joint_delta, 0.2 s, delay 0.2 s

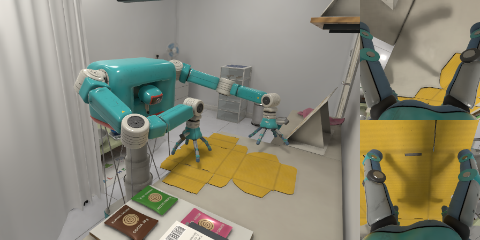R joints 67 21 -64 99 -113 99 124, 389 -24 834, 1 -1 -100, -78 63 -2, 126, tips 0 -86 115, 86 0 115, 0 86 115, -86 0 115. L joints 65 42 -50 54 -106 82 11, 619 320 827, 10 -11 -99, 98 -15 12, 126, tips 0 98 106, 99 0 106, 0 -96 108, -99 0 106. Torso joints 407. Base. Camera 894 -799 1327, -56 75 -34, 80 60 2

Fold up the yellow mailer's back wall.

R502496497496507494512500t500500501i500500500m500500500r500500500 L500500500499499499500500t500500500i500500500m500497497r500500500
